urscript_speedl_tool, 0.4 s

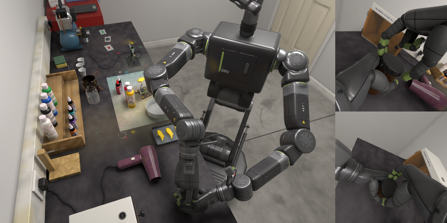R 87 744 351, 0 100 -1, -6 -1 -100, 61, tips 12 8 124, 25 83 125, 7 85 126, -10 42 57, -22 42 52. L 55 803 367, -82 34 46, 50 3 86, 22, tips 17 -26 123, 21 -65 125, 4 -60 123, -12 -64 120, -28 -74 109. Camera 856, 1 72 70, 100 -1 0

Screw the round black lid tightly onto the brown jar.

speedl(in_tool([0.000, 0.000, 0.000, 0.00, 0.00, 0.00]), a=5) # right
rq_move(57) # right
set_thumb([0.005, -0.003, 0.000]) # right
set_index([-0.003, 0.018, -0.001]) # right
set_middle([0.000, 0.006, 0.000]) # right
set_ring([0.003, -0.008, 0.013]) # right
set_little([0.002, -0.006, 0.010]) # right
speedl(in_tool([0.000, 0.000, 0.000, 0.00, 0.00, 0.00]), a=5) # left
rq_move(238) # left
set_thumb([-0.001, 0.011, 0.004]) # left
set_index([0.000, -0.004, 0.001]) # left
set_middle([0.000, 0.000, 0.000]) # left
set_ring([0.001, -0.003, 0.000]) # left
set_little([0.000, 0.000, 0.000]) # left
